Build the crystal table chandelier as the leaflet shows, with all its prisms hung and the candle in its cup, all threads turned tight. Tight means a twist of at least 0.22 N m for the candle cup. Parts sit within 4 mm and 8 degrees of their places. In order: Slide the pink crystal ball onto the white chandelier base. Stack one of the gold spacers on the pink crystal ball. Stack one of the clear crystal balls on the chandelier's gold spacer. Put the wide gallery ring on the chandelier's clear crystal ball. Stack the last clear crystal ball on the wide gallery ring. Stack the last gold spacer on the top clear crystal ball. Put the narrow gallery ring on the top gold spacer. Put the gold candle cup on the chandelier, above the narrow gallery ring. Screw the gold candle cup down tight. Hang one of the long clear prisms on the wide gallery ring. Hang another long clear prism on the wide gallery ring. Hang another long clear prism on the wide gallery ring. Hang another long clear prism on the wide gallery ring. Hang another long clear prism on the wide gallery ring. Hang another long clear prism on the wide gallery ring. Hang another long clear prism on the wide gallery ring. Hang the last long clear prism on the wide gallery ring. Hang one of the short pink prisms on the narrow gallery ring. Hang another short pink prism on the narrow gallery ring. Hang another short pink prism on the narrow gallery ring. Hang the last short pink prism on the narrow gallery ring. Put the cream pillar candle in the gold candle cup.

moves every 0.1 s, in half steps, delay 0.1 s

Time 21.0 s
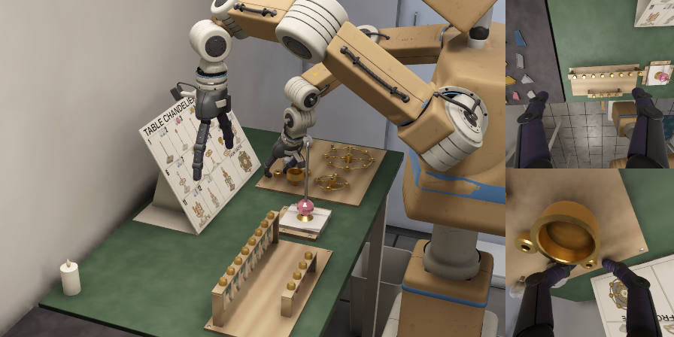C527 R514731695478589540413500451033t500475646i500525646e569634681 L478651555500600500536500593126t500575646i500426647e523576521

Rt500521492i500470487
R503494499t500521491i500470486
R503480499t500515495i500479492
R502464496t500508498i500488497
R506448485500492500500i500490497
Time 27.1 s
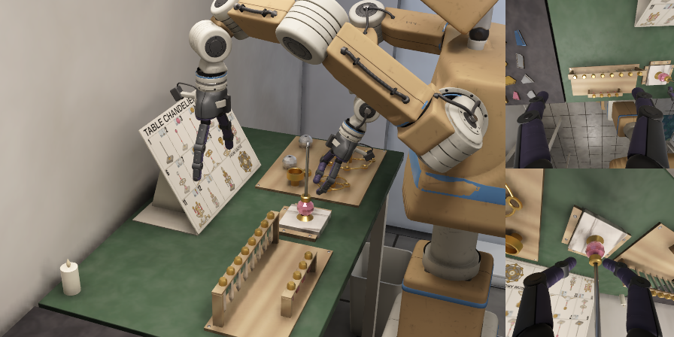C527 R539709638454589496508500400044t500469646i500530647e570619686 L478651555500600500536500593126t500575646i500426647e523576521

R506494606501496498500e598498597
R501496613500496500500i500502500e610498588
R494500609499496502500
R488504611
R480510609500496500500
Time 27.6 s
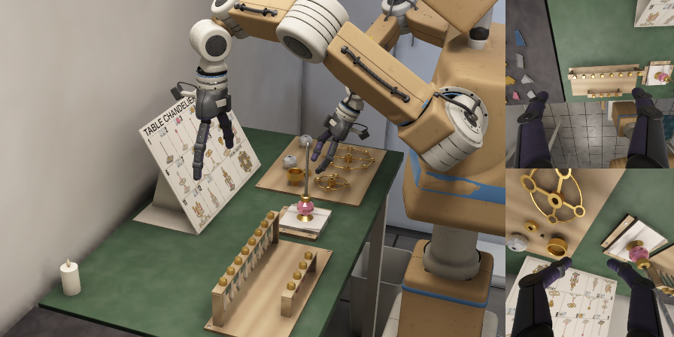C527 R538709670455589495511500401054t500464646i500535647e600619711 L478651556500600500536500593126t500575646i500426647e523576521

R471514609
R466518602502496501500
R463522598502496501500
R462522593502496501500e483508494
R464520587
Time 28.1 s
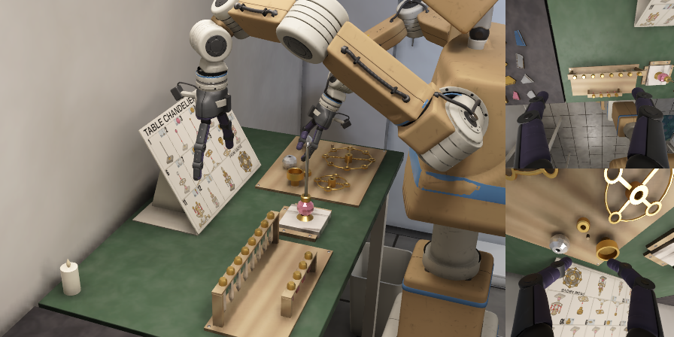C527 R528715698455589493514499401055t500464646i500535647e606622714 L478651556500600500536500593126t500575646i500426647e523576521

R473514567502498501500
R483508543
R492502520
hold
hold
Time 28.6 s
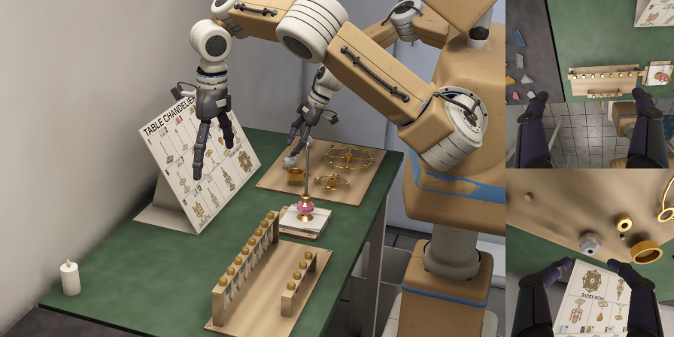C527 R524718709455589493516500401055t500464646i500535647e603624712 L478651556500600500536500593126t500575646i500426647e523576521

hold
hold
hold
R500496496
hold
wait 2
